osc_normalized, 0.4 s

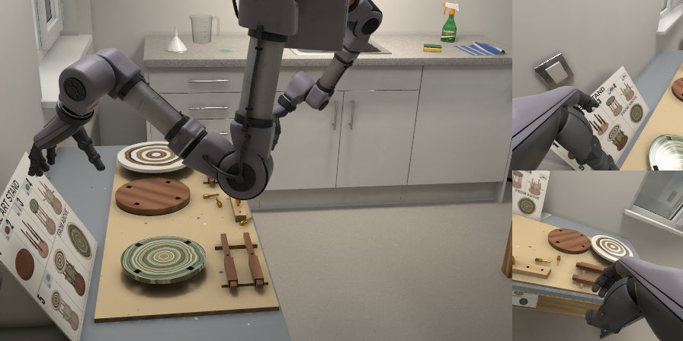R 145 -535 929, -1 26 -97, 100 1 0, 30, tips 15 24 124, 22 69 125, 5 69 125, -11 40 66, -27 38 60. L 420 223 1147, -13 -25 -96, -99 13 10, 96, tips 15 12 123, 26 -105 124, 5 -106 125, -16 -106 122, -40 -102 103. Base. Camera -106 1284 1629, 14 -91 -39, -99 -16 3

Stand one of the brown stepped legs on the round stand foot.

[0.000, 0.000, 0.000, 0.000, 0.000, 0.000, 0.37, 0.000, 0.000, 0.000, 0.000, 0.000, 0.000, 0.000, 0.000, 0.000, 0.000, 0.000, 0.000, 0.000, 0.000, 0.000, 0.000, 0.000, 0.000, 0.000, 0.000, 0.000, -1.00, 0.000, 0.000, 0.000, 0.000, 0.000, 0.000, 0.000, 0.000, 0.000, 0.000, 0.000, 0.000, 0.000, 0.000, 0.000, 0.035, -0.162, 0.283]
